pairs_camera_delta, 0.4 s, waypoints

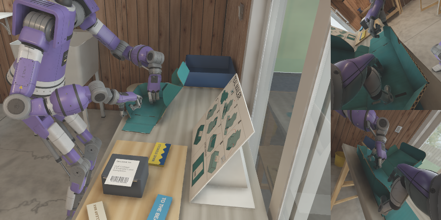R -146 6 1296, 25 72 64, 78 -54 31, 30, tips 16 16 107, 16 78 108, 6 43 74, -10 40 66. L -67 -44 1462, 1 83 55, 3 -55 83, 28, tips 16 -17 107, 16 -75 107, 6 -44 74, -10 -40 66. Base. Camera 646, 1 -88 -47

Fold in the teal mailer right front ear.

R: position x=+40 y=-26 z=+21 rotation rx=-2.0 ry=-6.1 rz=-5.2 grip=+1 thumb thumb_x=-1 thumb_y=+0 thumb_z=+1 index index_x=+0 index_y=+0 index_z=+0 middle middle_x=+0 middle_y=+0 middle_z=+0 ring ring_x=+0 ring_y=+0 ring_z=+0 | L: position x=-2 y=+11 z=+13 rotation rx=+2.3 ry=-0.2 rz=+0.5 grip=+6 thumb thumb_x=+0 thumb_y=+0 thumb_z=+0 index index_x=-2 index_y=-11 index_z=+6 middle middle_x=+0 middle_y=+0 middle_z=-1 ring ring_x=+0 ring_y=+0 ring_z=+0 | base forward=+0 left=+0 turn_left=+0.0
